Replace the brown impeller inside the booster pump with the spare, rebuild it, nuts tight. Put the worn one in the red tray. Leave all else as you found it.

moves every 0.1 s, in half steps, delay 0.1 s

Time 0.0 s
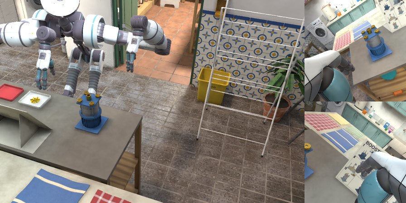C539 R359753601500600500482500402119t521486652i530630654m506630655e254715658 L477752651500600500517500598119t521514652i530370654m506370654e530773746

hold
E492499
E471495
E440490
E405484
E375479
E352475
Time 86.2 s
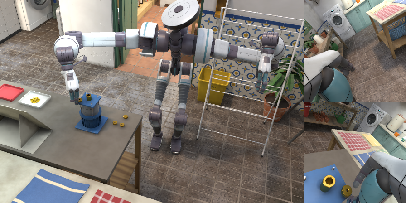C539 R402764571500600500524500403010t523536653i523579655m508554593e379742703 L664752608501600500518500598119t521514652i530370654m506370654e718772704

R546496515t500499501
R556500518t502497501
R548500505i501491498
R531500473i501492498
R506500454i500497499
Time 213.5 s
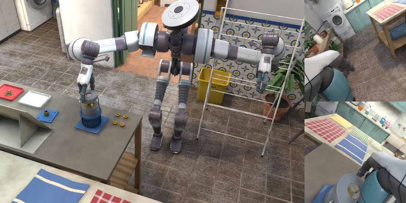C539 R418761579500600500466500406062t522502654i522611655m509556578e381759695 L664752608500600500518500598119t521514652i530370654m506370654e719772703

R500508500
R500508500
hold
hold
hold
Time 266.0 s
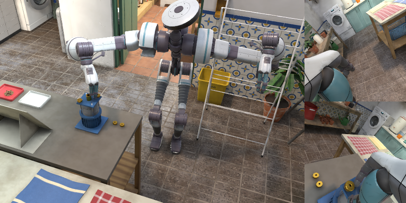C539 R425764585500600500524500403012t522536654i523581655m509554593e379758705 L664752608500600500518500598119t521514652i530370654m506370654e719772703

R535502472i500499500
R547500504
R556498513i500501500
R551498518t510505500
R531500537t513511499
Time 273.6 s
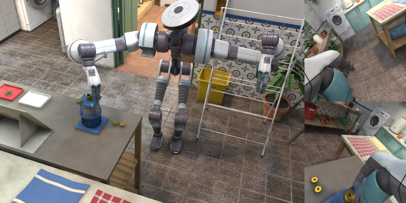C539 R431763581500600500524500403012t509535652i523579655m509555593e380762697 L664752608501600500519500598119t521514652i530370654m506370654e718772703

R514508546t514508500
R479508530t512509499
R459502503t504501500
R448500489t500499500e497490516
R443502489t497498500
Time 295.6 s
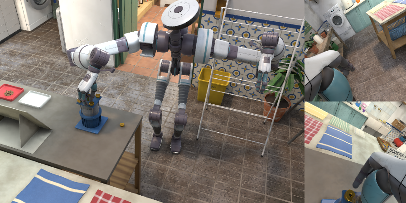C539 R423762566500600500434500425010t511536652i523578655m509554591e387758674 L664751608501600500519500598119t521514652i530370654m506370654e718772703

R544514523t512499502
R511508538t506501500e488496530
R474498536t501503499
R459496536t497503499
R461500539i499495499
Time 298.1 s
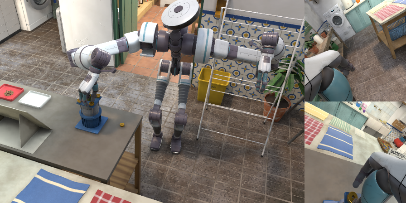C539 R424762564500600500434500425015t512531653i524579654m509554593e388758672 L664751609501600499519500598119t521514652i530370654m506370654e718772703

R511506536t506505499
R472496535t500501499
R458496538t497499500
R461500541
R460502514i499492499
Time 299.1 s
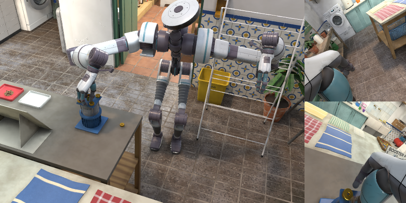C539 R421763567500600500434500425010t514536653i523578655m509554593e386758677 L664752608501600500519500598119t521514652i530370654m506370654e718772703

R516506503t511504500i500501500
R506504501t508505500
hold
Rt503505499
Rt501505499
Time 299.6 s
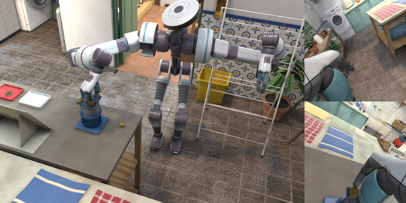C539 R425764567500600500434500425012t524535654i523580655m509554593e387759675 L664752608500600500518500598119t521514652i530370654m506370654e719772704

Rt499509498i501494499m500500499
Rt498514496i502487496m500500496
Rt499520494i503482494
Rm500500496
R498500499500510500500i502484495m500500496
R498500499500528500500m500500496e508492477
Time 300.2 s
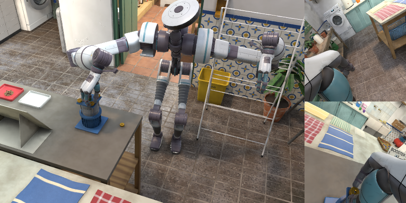C539 R425764567500600500434500425009t523537653i524578654m509554588e387759675 L664752608500600500518500598119t521514652i530370654m506370654e719772704

R498500499500542500500m500500496e509476471
R497498501502548501500e510458469
R497498501502538501500t504519495m500500496e506462478
R497498501502520501500t505516496i502487497
Rt506511497i501492498m500500496
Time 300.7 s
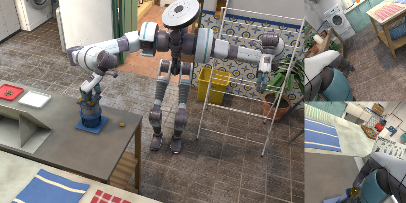C539 R425764567500600500414500450009t519537653i524578654m509554582e389753669 L664752608500600500518500598119t521514652i530370654m506370654e719771704

Rt506513497i501491498m500501497
Rt506515496i501489497
Rt504513497i501491497
Rt501504499i500497499m500500501e499492502
R500498500t500499500i500501500m500499501
R500498500e498482504
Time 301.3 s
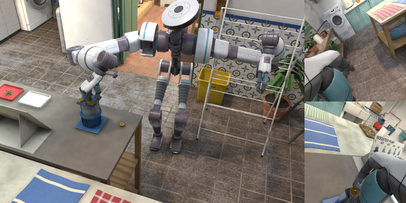C539 R425764567500600501413500450011t520536653i524578654m509555579e389752669 L664752608500600500518500598119t521514652i530370654m506370654e719772704

Rt500499500i500501500e497482505
R500500500i500501500
Rt501498500i500503500
Rt501494500i499507500m500500504
R500502500t501494500i499507500m500500507
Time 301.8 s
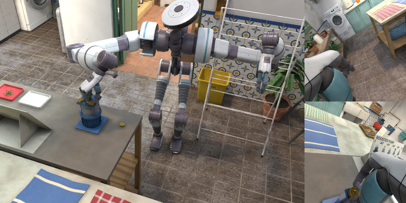C539 R425764567500600501413500450014t520533653i524580655m509555580e388749670 L664752608500600500518500598119t521514652i530370654m506370654e718771704

Rm500499509
R502490501t501499500m500500508 Le502508492
R502468501500498500500m499500506e499480497
R508458502500492500500e495460506
R522456504497482501500e496446514
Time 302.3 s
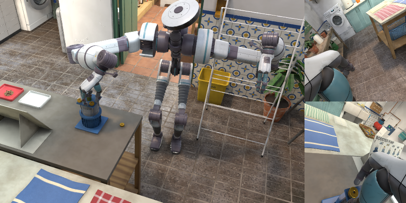C539 R425762567500600501413501450023t521528654i523587655m509554591e388749669 L664752608500600500518500598119t521514652i530370654m506370654e719772703

R541482511500472500500e496470514
R561498511500464500500e493488514
R571526514501460498500e495510511
R578538513501458498500m500500501e496516509
R581550516499460497500e494520513
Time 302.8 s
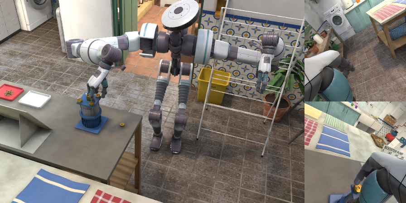C539 R436758570499600500428500431023t521528654i523588655m508554592e387742672 L664752608500600500518500598119t521514652i530370654m506370654e719773703

R582566519499460497500e495528511
R581576516499460497500e495534511
R575586514501462498500e496534509
R565598513501464498500e497536512
R554604512501468498500e495540515
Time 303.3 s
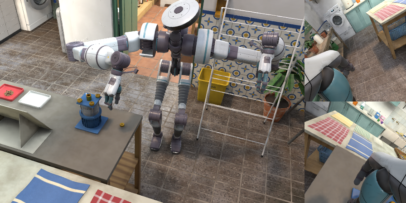C539 R456774573499600500456500410023t521528654i523588655m508554593e386748674 L664752608500600500518500598119t521514652i530370654m506370654e719772703

R538598509499474497500e496548518
R524586505499482497500
R510570502499488497500
R503550499
R500530500
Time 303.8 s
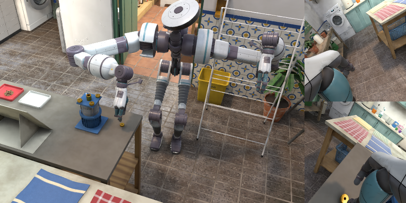C539 R465796575499600500475500403023t521528654i523588655m508554593e386758676 L664752608500600500518500598119t521514652i530370654m506370654e719772703

R502514501
hold
R500500500
hold
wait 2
R499516502t500501500
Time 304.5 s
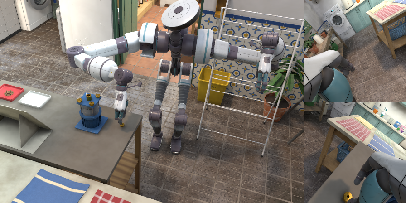C539 R465800575500600500475500403023t521528654i523588655m508554593e385760678 L664752608500600500518500598119t521514652i530370654m506370654e719772703

R497530501
R497542501
R497542501
R500536500
R500524500
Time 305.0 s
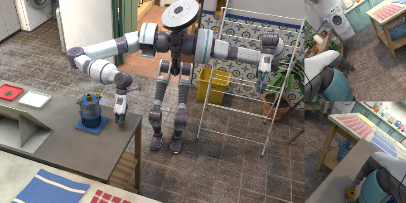C539 R464808575500600500475500403022t521529654i523588655m508554593e385762679 L664752608500600500518500598119t521514652i530370654m506370654e719772703

hold
R500504500
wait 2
Rt500504500i500497500
Rt500506500i500495500
hold
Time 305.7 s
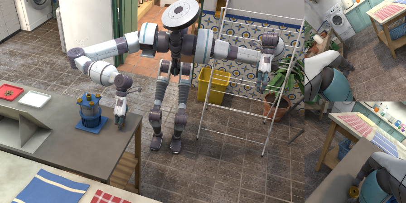C539 R464811575500600500475500403021t521530654i523587655m508554593e385764679 L664752608500600500518500598119t521514652i530370654m506370654e719772703

Rt500505500i500495500
Rt500505500i501495500
Rt500505500i501495500
Rt500501500i500499500
Rt500506498i500495498m500500499
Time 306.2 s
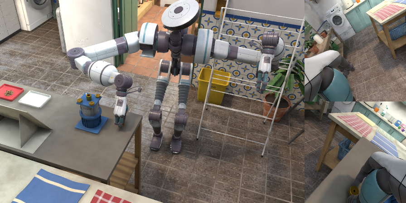C539 R464811575500600500475500403011t521536654i523581655m508554593e385764679 L664752608500600500518500598119t521514652i530370654m506370654e719772703

Rt501511497i501490497m500500496
Rt501515496i502486496
R500498500m500500496
R500494500m500500496
R500482500m500500496
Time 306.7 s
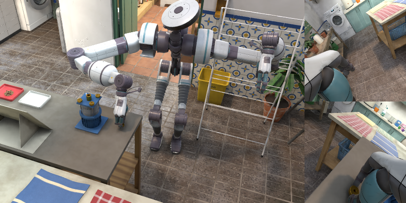C539 R464811575500600500475500403009t521538653i523580654m508554588e385764679 L664752608500600500518500598119t521514652i530370654m506370654e719772703

R500462500m500500496e496480498
R497434501500498500500m500500496e497470496
R495408502e497462496
R487392505m500500496e495460502
R480388506502498501500e493458506
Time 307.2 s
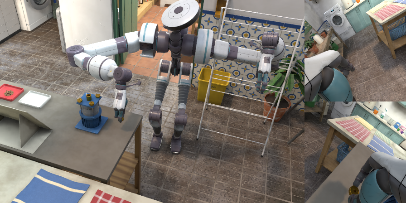C539 R464796575500600499476500403009t521538653i523580654m508554583e385759679 L664752608500600500518500598119t521514652i530370654m506370654e719772703

R467390509502496501500e490460515
R457392511500496500500m500501498e491460524
R446398516500496500500
R436406518500494500500
R423418521502494501500
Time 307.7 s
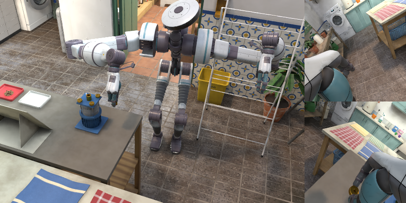C539 R454769578500600500479499402009t521538653i523580654m508555579e383749683 L664752608500600500518500598119t521514652i530370654m506370654e719772703

R414426523502494501500
R406438526500494500500
R400452530500492500500
R397468531500492500500e488488576
R400482530500494500500e491490575
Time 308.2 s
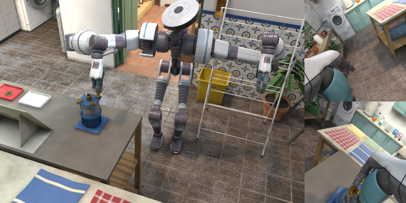C539 R431753585500600500486500401010t521538653i523580654m508555579e379745699 L664752608500600500518500598119t521514652i530370654m506370654e719772703

R413496525500494500500
R431510520500494500500
R455522512
R478528505500498500500
R495522502
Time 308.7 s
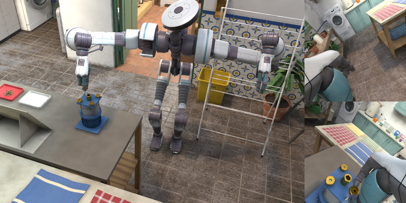C539 R413755590500600500490500400010t521538653i523580654m508555579e377744714 L664752608500600500518500598119t521514652i530370654m506370654e719772703

hold
hold
R500500500
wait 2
R502504501
R501510503
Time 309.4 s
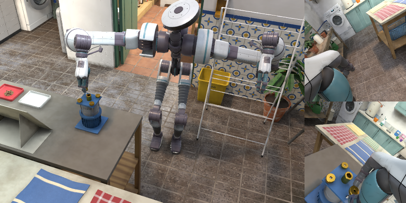C539 R413757590500600500491500400010t521538653i523580654m508555579e377745716 L664752608500600500518500598119t521514652i530370654m506370654e719772703

R500512504
R500512504
R501512503
R501512503
R499512502
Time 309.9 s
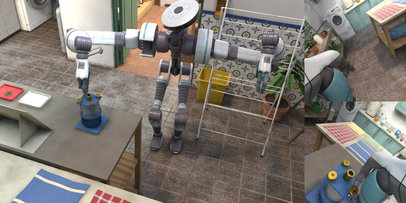C539 R413760591500600500491500400010t521538653i523580654m508555579e377745717 L664752608500600500518500598119t521514652i530370654m506370654e719772703

R499512502
R500512500
R500512500
R500512500t502514496m500501500
R500510500
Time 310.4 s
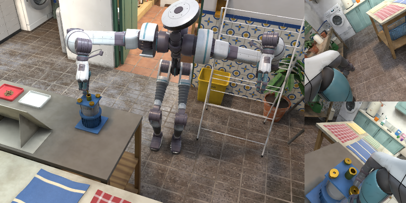C539 R413763591500600500491500400010t521538653i523580654m508555579e377745719 L664752608500600500518500598119t521514652i530370654m506370654e719772703

R500508500
R500500500
hold
hold
hold
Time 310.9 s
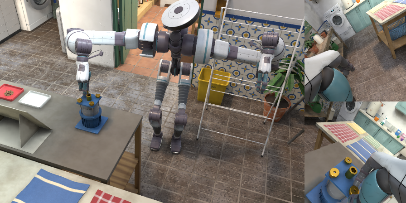C539 R413764591500600500491500400010t522538653i523580654m508556579e377745719 L664752608500600500518500598119t521514652i530370654m506370654e719772703

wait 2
R500500500500534500500
R500502500502568501500
R501502498502588501500
R501502498500584500500
R499500497499556502500
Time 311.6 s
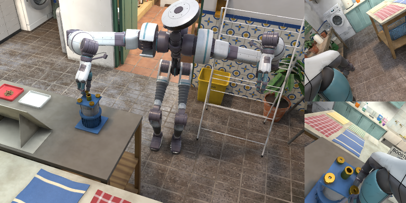C539 R413764591501600500456501410010t522538653i523580654m508556579e377746714 L664752608500600500518500598119t521514652i530370654m506370654e719772703

R498500499501524503500
hold
hold
hold
R503502504t501507498i501494498
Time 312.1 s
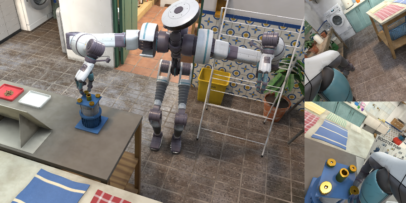C539 R413763591500600500435500424010t522538653i523580654m508556579e378747707 L664752608500600500518500598119t521514652i530370654m506370654e719772703

R506502510t500501500i500499500
R497500525t500499500i500499500
R484500534
R464500510t500499500
R459500474
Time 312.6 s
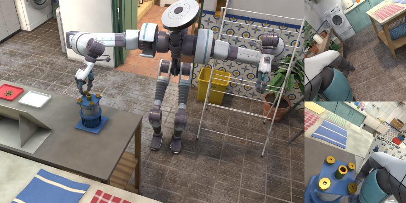C539 R412764595500600500435500424012t522538653i523584655m508556579e378746711 L664752608500600500518500598119t521514652i530370654m506370654e719772703

R487502456t500499500m500500502e502496468
R524504463m500498508e504500455
R541500464e506502445
R542502462t509503500e507506443
R546498486t514508500m500500503
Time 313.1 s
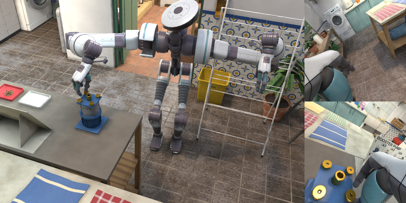C539 R411764589500600501435501424017t511529653i523580655m508554585e378747706 L664752608501600500519500598119t521514652i530370654m506370654e719773702

R544502523t513515499
R512502541t505509499
R476498537t499501500m500500503
R460498537t497498500
R462502537t496498500m500500503
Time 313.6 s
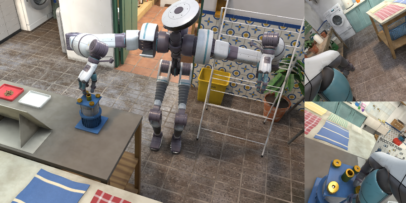C539 R417763591500600500435499424010t525538653i524584655m509554588e378746706 L664752608500600500518500598119t521514652i530370654m506370654e719772703

R459500512i500492499
R460498472i500492499
R487500456i500498500
R522504462i500501500m500500501
R541502464
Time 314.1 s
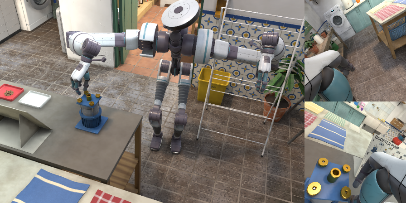C539 R408763591500600500435500424011t519535653i523578655m509554591e378746709 L664751608500600500518500598119t521514652i530370654m506370654e719772703

R542502462t509503501e507498448
R548502487t515508500
R543502521499502502500t515515499
R512504541t506509499
R473498538t499501500m500500501
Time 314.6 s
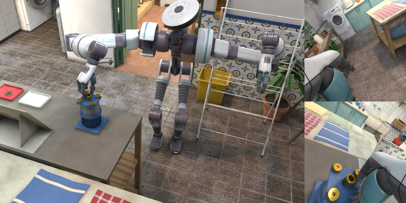C539 R418764588500600500435500424011t524536653i523580655m509554592e379746702 L664752608500600500518500598119t521514652i530370654m506370654e719772704

R460498537t496498500
R462500537t496497500
R460500510i500493499
R460498472i500492499
R487500456i500498500
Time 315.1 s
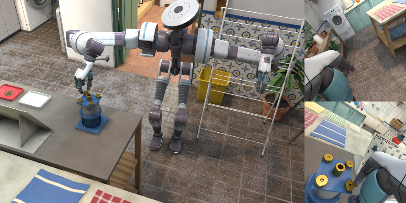C539 R410764596499600500435499424011t522536653i523581655m509554593e378745713 L664751608500600500519500598119t521514652i530370654m506370654e718772703

R524502463
R541500464t502502500i500501500
R540500462t509505500i500501500
R544502487t512511500e503500470
R543504522t511516499e498490508
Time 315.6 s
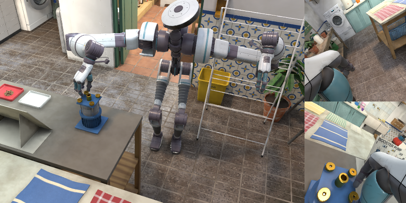C539 R413763587500600500435500424022t515525654i523579655m509554593e379747702 L664751609501600499519500598119t521514652i530370654m506370654e719772703

R512502541t504508499e495494533
R475496539t499500500e495494548
R460502538t497497500
R462502537t497497500
R460502510i500492499
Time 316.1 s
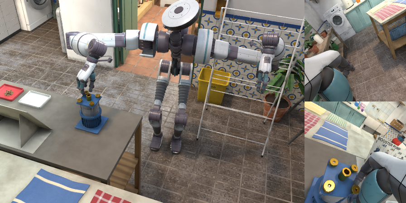C539 R414763593499600500435499424012t523538653i523586656m509554593e378746708 L664752608500600500518500598119t521514652i530370654m506370654e719772703

R460500472i500492498
R487500456i500498499
R524504463i500501500
R541500464
R540500462t509504500
